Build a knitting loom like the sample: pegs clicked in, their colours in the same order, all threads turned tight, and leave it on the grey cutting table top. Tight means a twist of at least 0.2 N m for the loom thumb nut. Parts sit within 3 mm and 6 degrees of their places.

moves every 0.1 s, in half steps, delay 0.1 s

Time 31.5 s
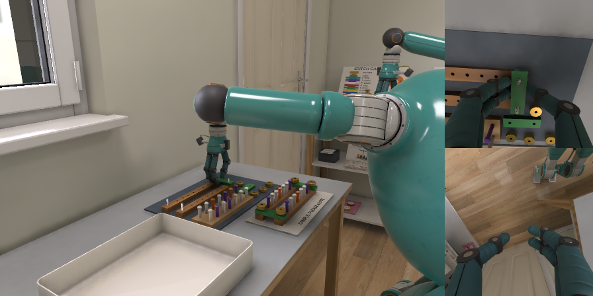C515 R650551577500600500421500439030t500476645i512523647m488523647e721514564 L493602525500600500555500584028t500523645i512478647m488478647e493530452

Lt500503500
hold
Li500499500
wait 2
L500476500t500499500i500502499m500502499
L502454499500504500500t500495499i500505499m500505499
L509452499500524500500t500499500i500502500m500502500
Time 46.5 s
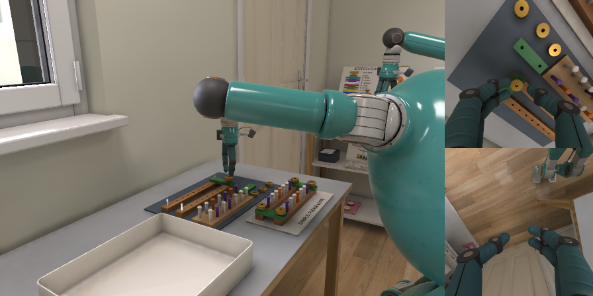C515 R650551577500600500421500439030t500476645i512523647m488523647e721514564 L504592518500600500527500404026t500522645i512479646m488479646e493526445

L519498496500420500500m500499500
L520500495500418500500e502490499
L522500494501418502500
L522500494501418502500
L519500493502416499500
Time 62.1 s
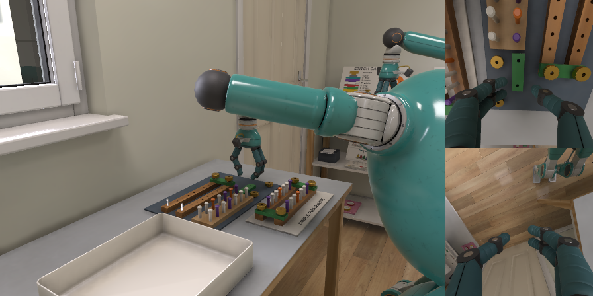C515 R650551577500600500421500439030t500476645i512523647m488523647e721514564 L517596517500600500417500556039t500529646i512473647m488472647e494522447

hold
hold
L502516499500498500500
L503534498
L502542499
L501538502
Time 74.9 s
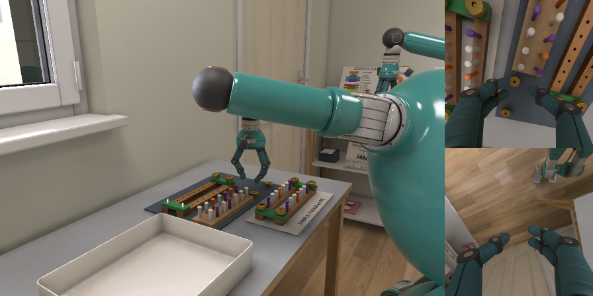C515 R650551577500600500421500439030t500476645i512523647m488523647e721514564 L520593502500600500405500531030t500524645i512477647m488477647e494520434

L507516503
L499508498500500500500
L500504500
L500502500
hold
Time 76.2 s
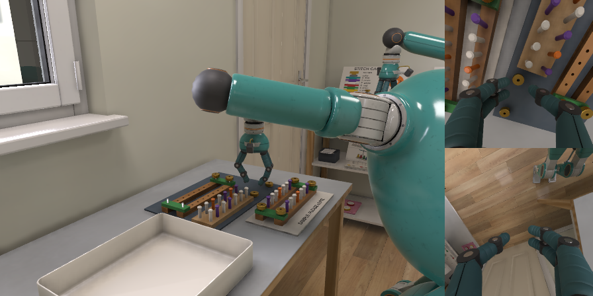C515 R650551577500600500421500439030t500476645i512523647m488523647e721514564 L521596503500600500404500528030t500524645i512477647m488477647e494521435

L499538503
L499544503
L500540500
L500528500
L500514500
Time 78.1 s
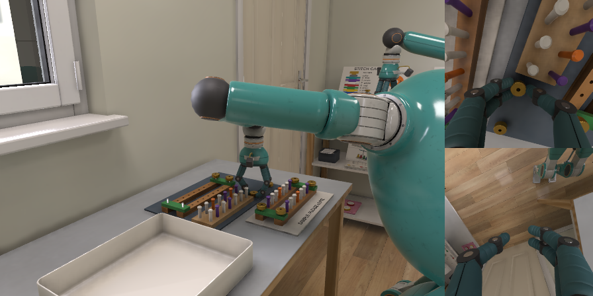C515 R650551577500600500421500439030t500476645i512523647m488523647e721514564 L520606503500600500404500528016t500518645i512484646m488485646e493526438

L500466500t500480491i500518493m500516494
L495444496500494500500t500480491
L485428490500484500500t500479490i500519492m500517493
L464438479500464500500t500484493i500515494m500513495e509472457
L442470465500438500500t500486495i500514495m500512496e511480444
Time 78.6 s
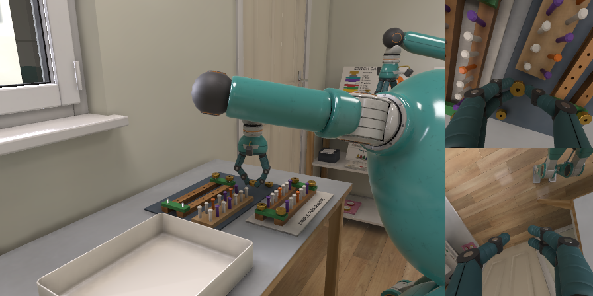C515 R650551577500600500421500439030t500476645i512523647m488523647e721514564 L518593502500600501402500519015t500517644i512484646m488485646e494520431

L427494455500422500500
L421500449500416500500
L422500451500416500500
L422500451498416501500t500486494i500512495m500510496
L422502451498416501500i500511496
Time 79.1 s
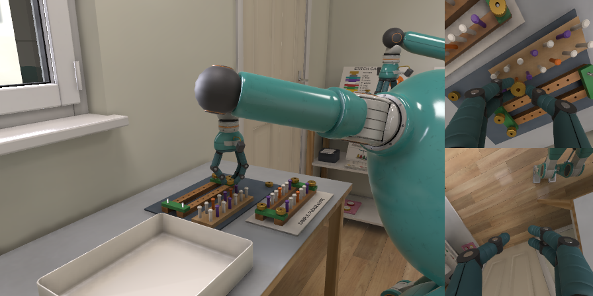C515 R650551577500600500421500439030t500476645i512523647m488523647e721514564 L498591489500600501415501447016t500518645i512485646m488485646e498519414

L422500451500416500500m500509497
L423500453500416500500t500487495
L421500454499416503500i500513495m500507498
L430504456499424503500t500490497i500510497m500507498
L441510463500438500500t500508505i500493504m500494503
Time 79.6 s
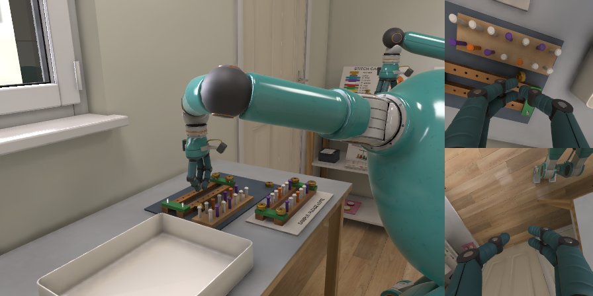C515 R650551577500600500421500439030t500476645i512523647m488523647e721514564 L476591476500600500480500402000t500506640i512494643m488493644e501519406

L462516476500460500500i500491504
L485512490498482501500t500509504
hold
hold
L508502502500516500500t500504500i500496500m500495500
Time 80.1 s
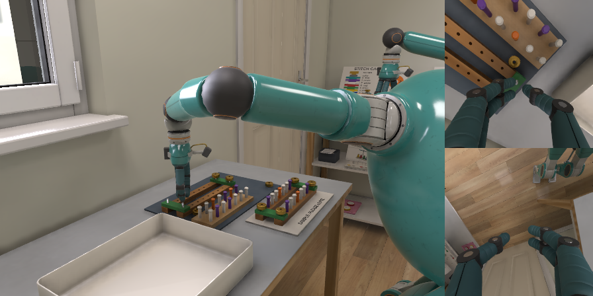C515 R650551577500600500421500439030t500476645i512523647m488523647e721514564 L469594471500600500505500400011t500515645i512486646m488487646e501519406

L518504503500534500500t500509500i500491500m500491500
L530508503500554500500t500508500
L538510505500566500500
L535508505500562500500
L528506504502550499500
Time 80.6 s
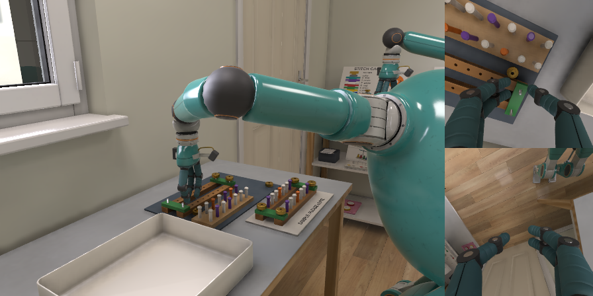C515 R650551577500600500421500439030t500476645i512523647m488523647e721514564 L476596472500600500463500407028t500523646i512478647m488478647e502519405

L515504502502530499500m500499500
L508502502500516500500
hold
L502500499499502498500
L502500499
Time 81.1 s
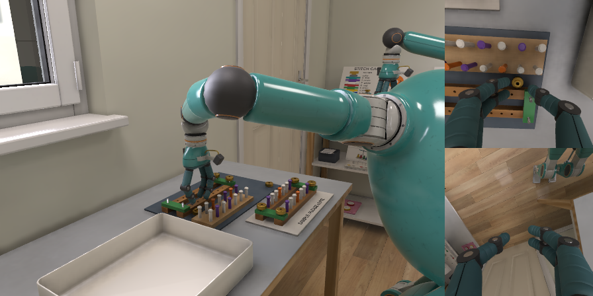C515 R650551577500600500421500439030t500476645i512523647m488523647e721514564 L480596473500600500444500417029t500524646i512477647m488477647e502519404

L500500500500500500500
hold
L500500500
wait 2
L498516501
L498530501
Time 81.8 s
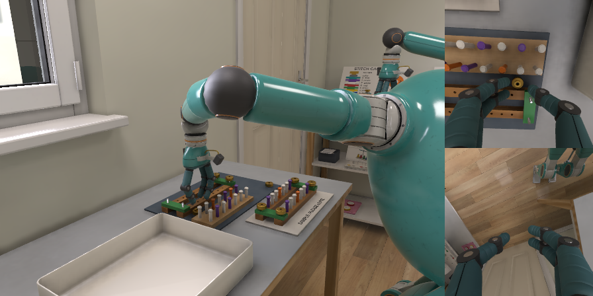C515 R650551577500600500421500439030t500476645i512523647m488523647e721514564 L480598473500600500444500417029t500524646i512477647m488477647e502519405

L498530501
L498522501
L498516501
L497510502
L493508504
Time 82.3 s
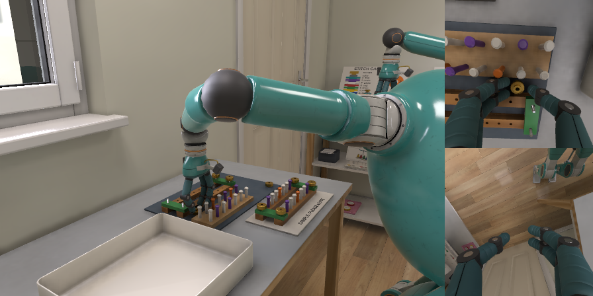C515 R650551577500600500421500439030t500476645i512523647m488523647e721514564 L479603473500600500444500417029t500524646i512477647m488477647e501520407

L494508506
L496508505
L497508502
L498508501
L500508500
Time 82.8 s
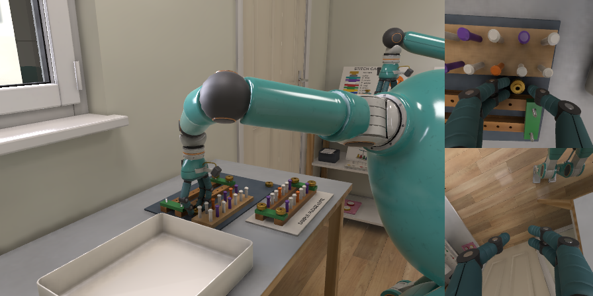C515 R650551577500600500421500439030t500476645i512523647m488523647e721514564 L478605474500600500444500417029t500524646i512477647m488478646e500521408

L500506500
L500504500
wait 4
L500504500
hold
hold
Lt500495500i500505500m500504500
hold
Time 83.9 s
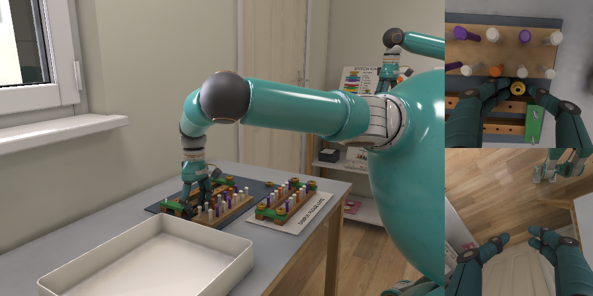C515 R650551577500600500421500439030t500476645i512523647m488523647e721514564 L478606474500600500444500417028t500523646i512478646m488478646e500521408

Lt500495500m500505500
Lt500495498i500503499m500503499
Lt500484494i500511496m500511496
Lt500484494i500512496m500512496
L499498498i500512496
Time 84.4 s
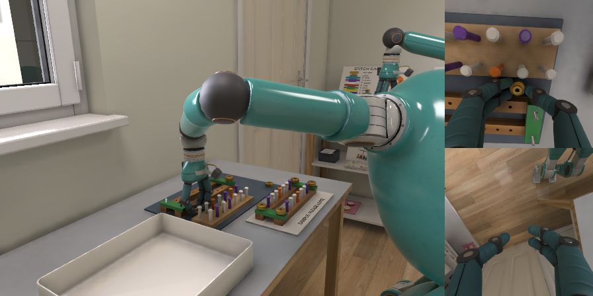C515 R650551577500600500421500439030t500476645i512523647m488523647e721514564 L478606474500600500444500417017t500516644i512483646m488483645e500521408

L499494498
L498486501t500490496i500510497m500508497
L501478502t500493497i500507498m500506498
L500478500m500505498
L500484500t500493498i500506498m500505499
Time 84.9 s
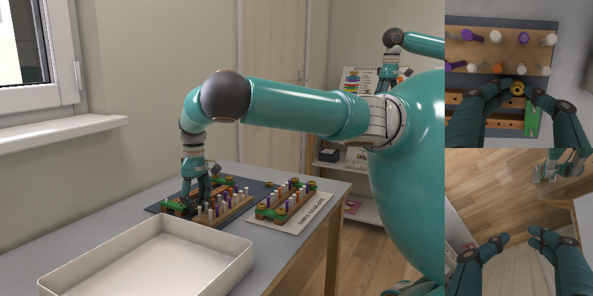C515 R650551577500600500421500439030t500476645i512523647m488523647e721514564 L478603474500600500444500417017t500517645i512483646m488483646e500521407

L500490500t500493498
hold
L500498500
hold
Lt500494498i500505499
Lm500504499
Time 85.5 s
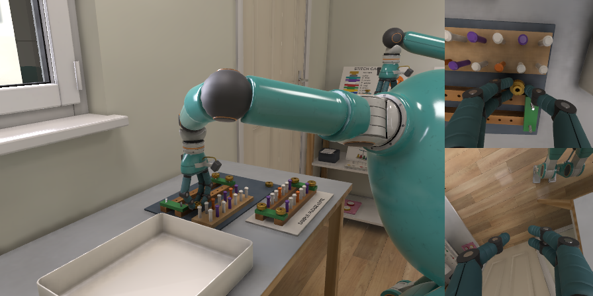C515 R650551577500600500421500439030t500476645i512523647m488523647e721514564 L478601474500600500444500417017t500517645i512483646m488483646e500520407

hold
Lt500495498
hold
L500488500i500504498
L500468500t500496499m500503499
L496460500500510500500
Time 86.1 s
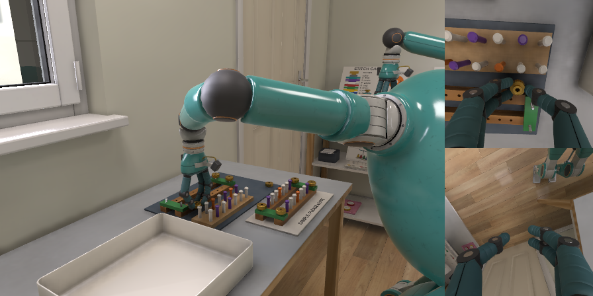C515 R650551577500600500421500439030t500476645i512523647m488523647e721514564 L478599474500600500444500417018t500518645i512483646m488483646e501520406

L489466502500526500500t500495499m500504499
L480476502502546499500
L472488503502566499500t500493498i500505499m500505498
L467496503502578499500
L467500503502582499500t500493497i500506499m500506498
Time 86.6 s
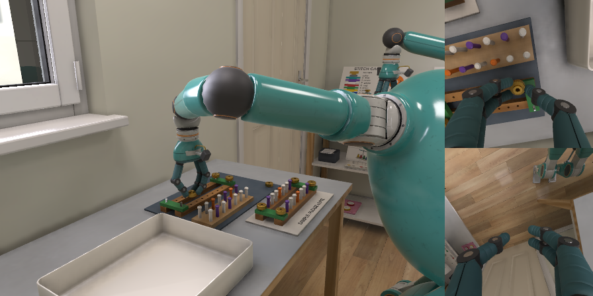C515 R650551577500600500421500439030t500476645i512523647m488523647e721514564 L473592475501600501415501447018t500518645i512483646m488483646e501520407

L467502503502582499500t500492497
L467500503503582501500t500493497
L467500503503582501500m500505499e495500515
L466500502503582501500t500494498e495498515
L467498503504582502500
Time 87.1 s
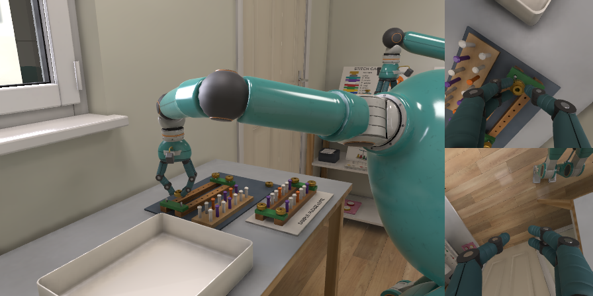C515 R650551577500600500421500439030t500476645i512523647m488523647e721514564 L464592476502600503402502522017t500517645i512483646m488483646e499520411

L468502501504582502500
L467500503504582502500i500505498m500504498
L467500503504582502500t500495498
L467500503504582502500m500504499
L467500503504582502500
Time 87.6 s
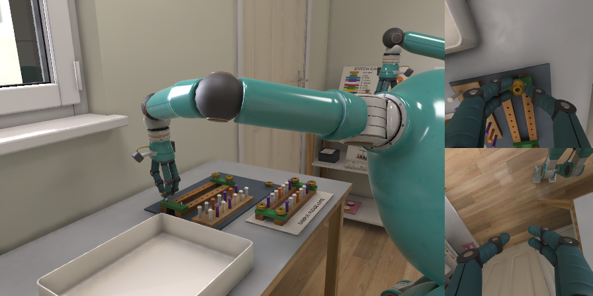C515 R650551577500600500421500439030t500476645i512523647m488523647e721514564 L454593476503600504446498584018t500518645i512483646m488483646e497523415

L466500502504584502500t500493498i500506499m500505499
L467500503507582503500i500506498e491506524
L467500503507582503500m500505498e493506523
L467498503505582504500i500505498e494506525
L470504501505574504500t500494498m500504499
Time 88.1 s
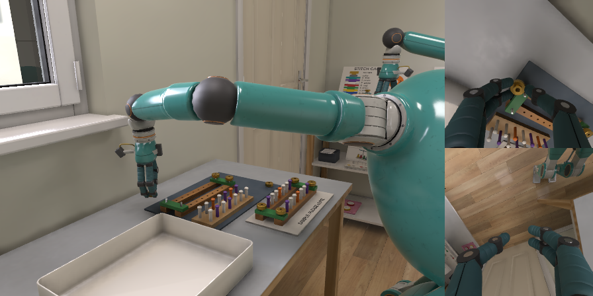C515 R650551577500600500421500439030t500476645i512523647m488523647e721514564 L445593477505600507521493598017t500518645i512483646m488483646e495525422

L477512504507558503500t500495498i500504499m500503499
L484526500509536499500i500503499m500502499
L493538500510516497500t500497499
L498538497509504495500i500503499
L499526498507500496500t500496499
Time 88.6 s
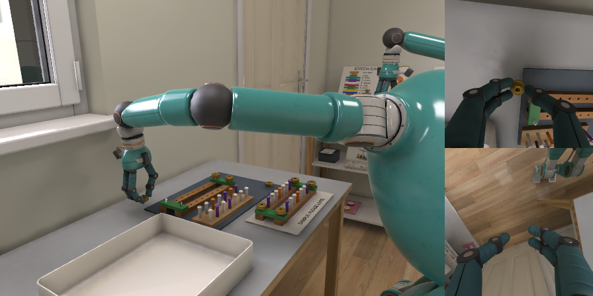C515 R650551577500600500421500439030t500476645i512523647m488523647e721514564 L441599478508599512555486582018t500518645i512483646m488483646e493529425

L500516500i500504499m500503499
L501506502502500499500t500495498
L500502500
hold
hold
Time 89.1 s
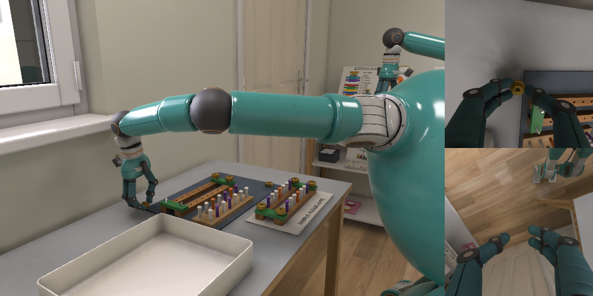C515 R650551577500600500421500439030t500476645i512523647m488523647e721514564 L441602478510598515555483582018t500518645i512483646m488483646e493530425

hold
L503510501
L503520501i500505498m500504499
L501522502
L500516500
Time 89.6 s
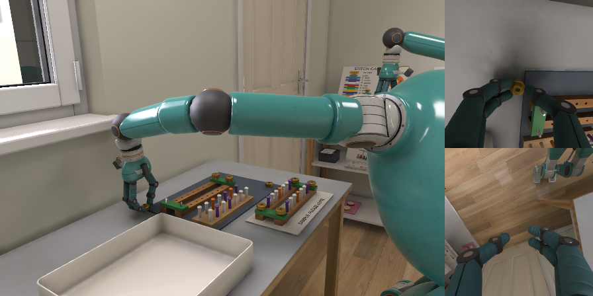C515 R650551577500600500421500439030t500476645i512523647m488523647e721514564 L441605478510598514555483582018t500518645i512483646m488483646e493531425

L500512500t500495498
L500508500
Lt500494498
hold
Lm500504499
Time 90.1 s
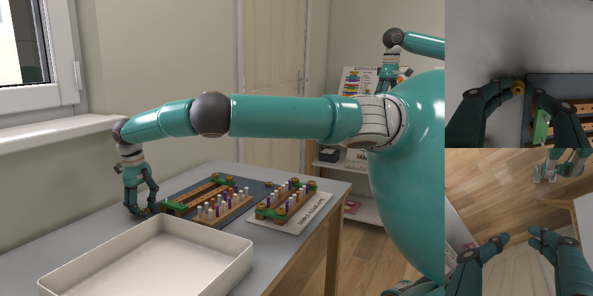C515 R650551577500600500421500439030t500476645i512523647m488523647e721514564 L441607478510598515555483582018t500518645i512483646m488483646e493532425

Lt500493498
hold
L499502498
hold
L500504500
L500504500i500506498m500505498
Lt500492497i500507498m500506498
hold
Lt500494498i500505499m500504499
L500502500t500498500i500502500m500501500
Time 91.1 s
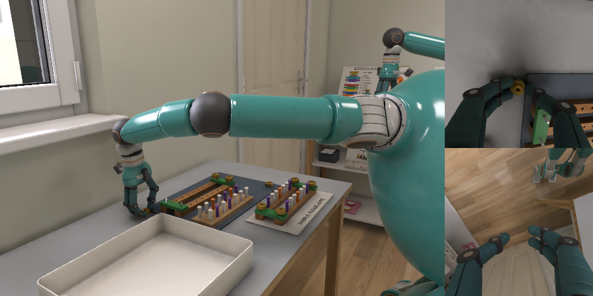C515 R650551577500600500421500439030t500476645i512523647m488523647e721514564 L441607478510598515555482582017t500518645i512483646m488483646e493532425

L500500500t500501500i500499500m500499500
L500500500t500502500i500498500m500498500
L500498500t500503500i500496500m500497500
Lt500504500i500495500m500495500
L500498500t500506500i500494500m500494500
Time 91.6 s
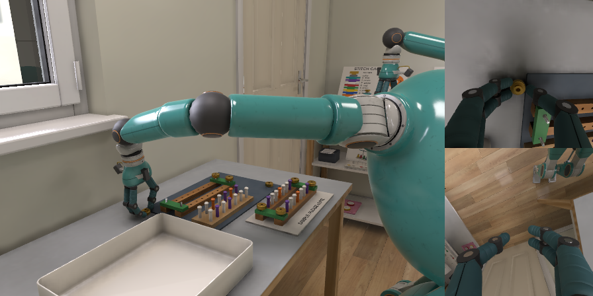C515 R650551577500600500421500439030t500476645i512523647m488523647e721514564 L441607478510598514555483582023t500521645i512481646m488481646e493532425

hold
hold
hold
hold
L502500503
L505500509
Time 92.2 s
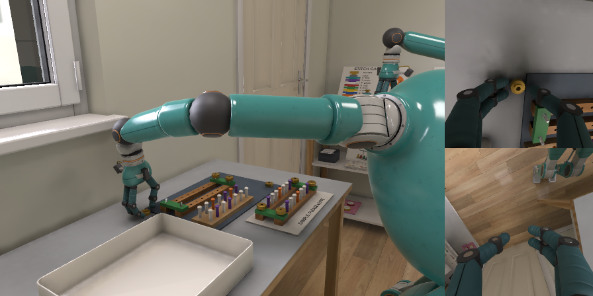C515 R650551577500600500421500439030t500476645i512523647m488523647e721514564 L441607478510598514555483582033t500526645i512476646m488475646e493532425

L508500509
L507500508
L504500507
L504500507
L503500505
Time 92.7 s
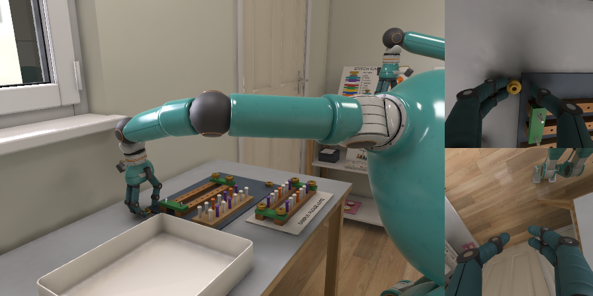C515 R650551577500600500421500439030t500476645i512523647m488523647e721514564 L443607480509599514555483582034t500526645i512475646m488475646e493532425

hold
L502502503i500501500m500501500
hold
Li500502500m500502500
hold
Lm500503500
L501500502i500503500
L502500503
L502498503m500504500
L503494505i500504499
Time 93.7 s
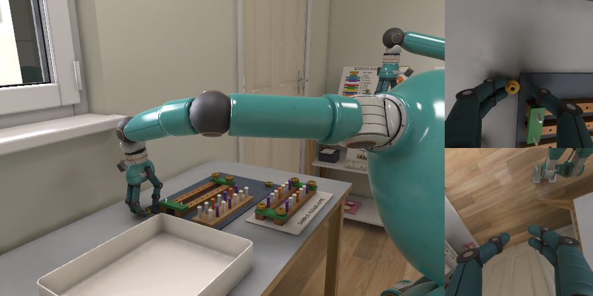C515 R650551577500600500421500439030t500476645i512523647m488523647e721514564 L443606480509599514555483582035t500526645i512474647m488474647e493532425

L503492505
L504490507
L504490507m500503499
L504490507
L505490509
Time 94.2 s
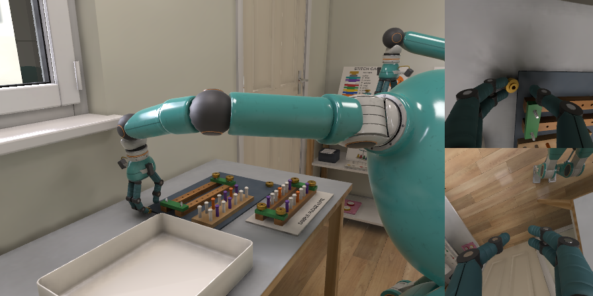C515 R650551577500600500421500439030t500476645i512523647m488523647e721514564 L443604481509599514555483582034t500526645i512475647m488475647e493531425

L506490510
L507492512i500503500m500502499
L507494512
L506496510i500503500
L508498509
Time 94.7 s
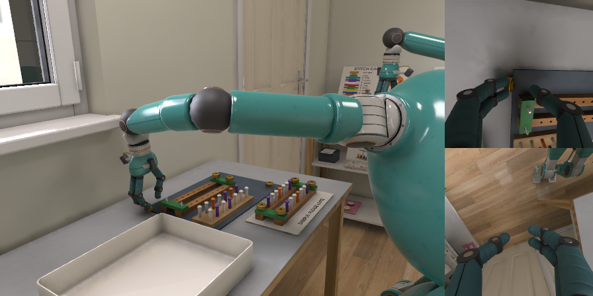C515 R650551577500600500421500439030t500476645i512523647m488523647e721514564 L445601483509599514555483582033t500526645i512476647m488476646e493530426

L509500511
L510500513m500501500
L509500515
L510500517i500499500m500499500
L513502518
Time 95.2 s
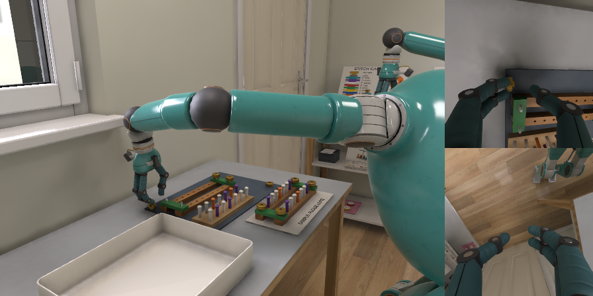C515 R650551577500600500421500439030t500476645i512523647m488523647e721514564 L447601487509599514555483582032t500526645i512478646m488477646e493530427

L513504518
L512508516i500499500
L511510514i500499501m500499501
L507504512
L505496509i500499501
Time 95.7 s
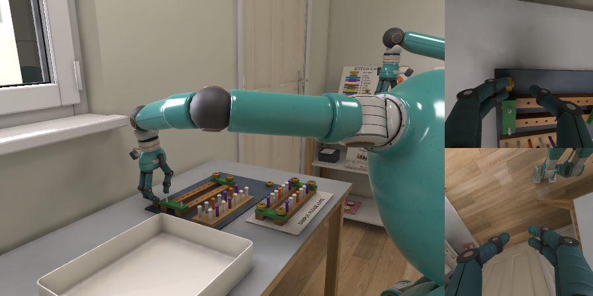C515 R650551577500600500421500439030t500476645i512523647m488523647e721514564 L450601491509599514555483582033t500526645i512476646m488476646e493530428

L503486505i500499501m500499501
L501478502i500499500
L500480500
L500488500i500500499m500501499
L500494500
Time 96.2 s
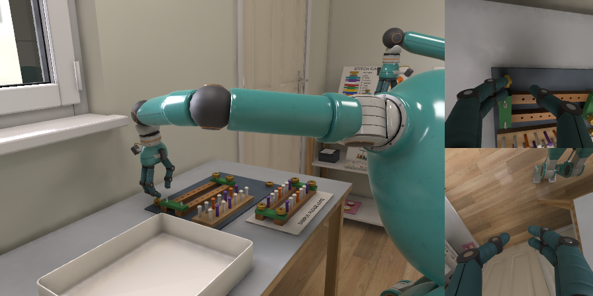C515 R650551577500600500421500439030t500476645i512523647m488523647e721514564 L451597492510598514555483582035t500526645i512474647m488474647e493528428

hold
hold
hold
L485508495
L472518491
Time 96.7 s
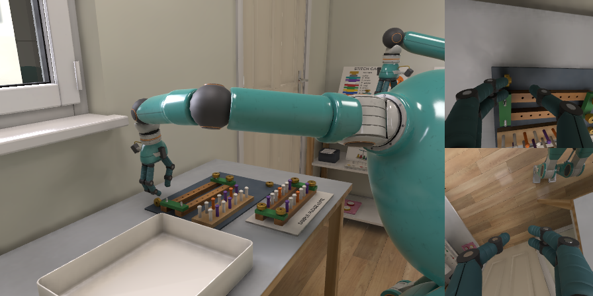C515 R650551577500600500421500439030t500476645i512523647m488523647e721514564 L449597491510598515555483582034t500526645i512475646m488475646e493529428

L479526496
L494528501e500508512
L504518507e501500506
L507504512
L509498515
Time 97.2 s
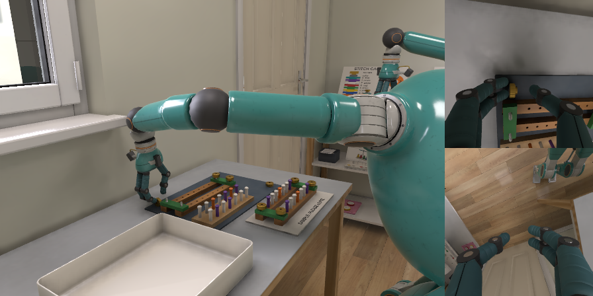C515 R650551577500600500421500439030t500476645i512523647m488523647e721514564 L448602492510598514555483582034t500526645i512475646m488475646e492531431

L509492515
L507482512
L504472507
L504474502
L501484502
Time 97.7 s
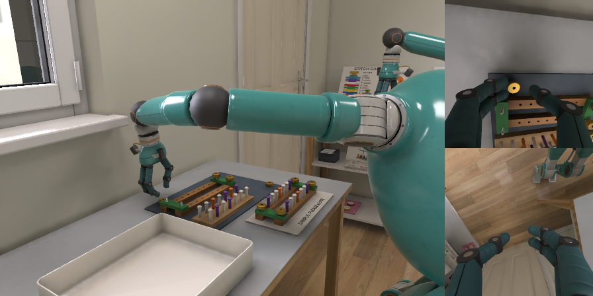C515 R650551577500600500421500439030t500476645i512523647m488523647e721514564 L449597495510598515555483582034t500526645i512475646m488475646e493529431

L500492500
L500496500
L500498500
hold
hold
L500500500497484499500t500498500i500501500
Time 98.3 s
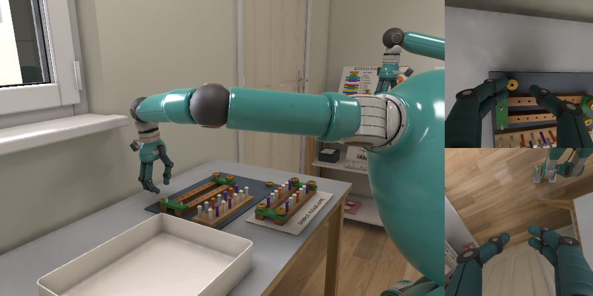C515 R650551577500600500421500439030t500476645i512523647m488523647e721514564 L449596495510598514555483582034t500526645i512475646m488475646e493529431

L500500500495464496500t500493498i500505499m500504499
L501498497492444495500t500498500i500501500m500501500
L502498496490430494500t500493498i500505499m500506499
L502500496490422494500t500502501i500500501m500500501
L502500499491420493500
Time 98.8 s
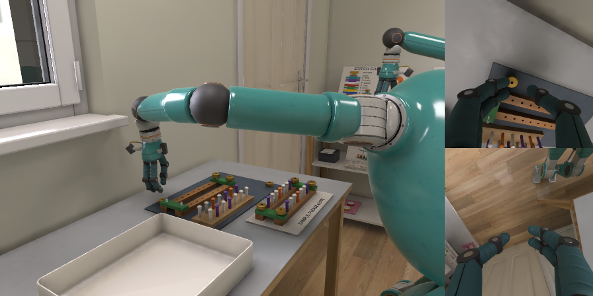C515 R650551577500600500421500439030t500476645i512523647m488523647e721514564 L450595494508599512511487599025t500520644i512478646m488479646e493528431

L501500497491418493500e500490504
L502500496490418494500
L503498498491418496500
L501498497491418496500
L501498497491418496500
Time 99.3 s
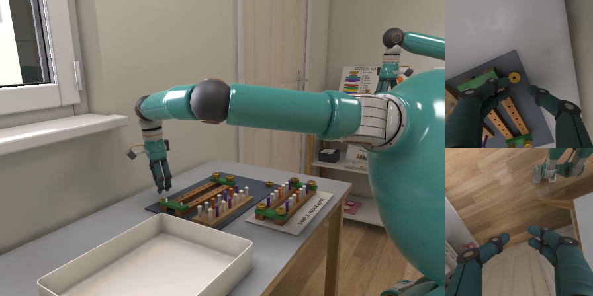C515 R650551577500600500421500439030t500476645i512523647m488523647e721514564 L450595494505600508438497578029t500523645i512477647m488478647e493526431

L502500499492418498500
L502500499493418500500
L502498496495418499500
L502498496495418499500e501492502
L501500497493416500500
